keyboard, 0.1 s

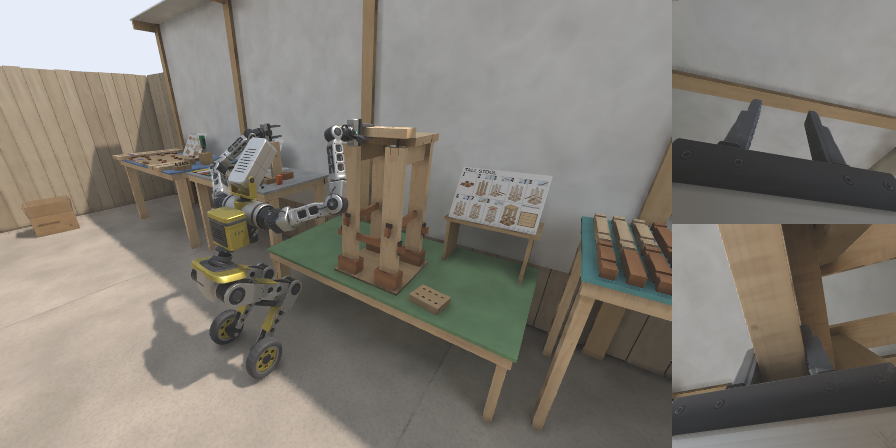R 156 100 1330, 81 0 59, 0 100 0, 38. L -378 135 1943, 74 -6 67, -5 -100 -3, 52. Base. Camera 870, -1 38 92, 100 1 0

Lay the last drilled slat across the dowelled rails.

R> f2 w1 x10
